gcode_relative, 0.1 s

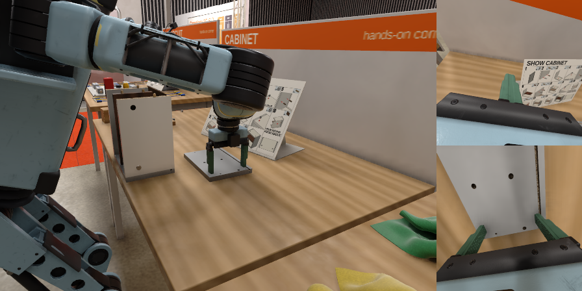R 475 -131 788, 0 0 -100, 100 -3 0, 104. L 590 393 1086, 87 -7 -49, -8 -100 -1, 0. Base. Camera 64 -825 1139, 45 83 -33, 88 -47 1

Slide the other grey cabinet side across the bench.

T1 G91 G1 X2.1 Y14.9 Z0.0 A0.0 B0.0 C0.0 S104.4
T2 G91 G1 X0.0 Y0.0 Z0.0 A0.0 B0.0 C0.0 S0.3
